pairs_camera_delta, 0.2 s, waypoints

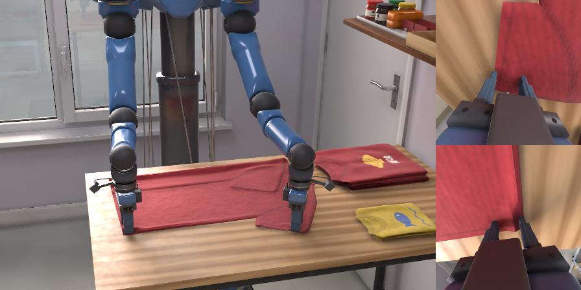R -272 241 1804, 0 92 39, 28 38 -88, 46. L 241 237 1825, -1 92 39, 24 -37 90, 49. Base. Camera 944, 1 -92 -39

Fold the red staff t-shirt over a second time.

R: position x=+0 y=+3 z=+1 rotation rx=-0.1 ry=+0.1 rz=+0.4 | L: position x=+0 y=+3 z=+1 rotation rx=+0.4 ry=-0.2 rz=-0.7 | base forward=+0 left=+0 turn_left=+0.0
